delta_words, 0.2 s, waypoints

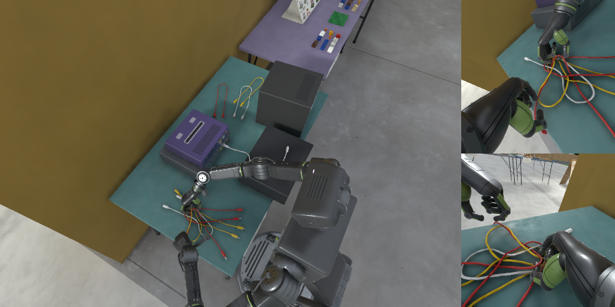R -201 1389 469, 14 88 -45, -96 0 -28, 6, tips 18 32 106, 18 63 107, 7 43 73, -10 41 65, -21 40 59. L -200 1359 311, 13 99 6, 65 -4 -76, 11, tips 18 -29 107, 17 -65 108, 6 -44 74, -10 -40 66, -22 -39 59. Base. Camera 1391, 0 86 51, 100 0 0

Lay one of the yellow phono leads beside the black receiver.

R down 3 open 1t500499500i500500500m500500500r500500500l500500499 L open 1i500500500m500500500r500500500l500500500 B500500500
